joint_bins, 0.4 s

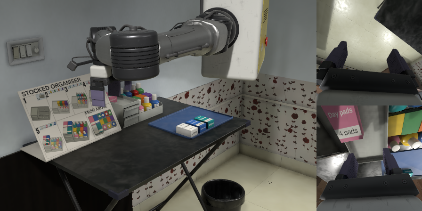R joints 65 45 -83 80 74 -76 59, 576 -318 921, 1 -1 -100, -39 -92 0, 59. L joints 98 81 -101 138 88 -87 57, 331 342 1109, 0 0 -100, 0 -100 0, 94. Torso joints 437. Base. Camera -176 1343 1467, 31 -89 -33, -95 -32 -1

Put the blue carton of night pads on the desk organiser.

108 162 123 194 109 138 165 161 128 128 128 128 128 128 128 255 127 128 128 128
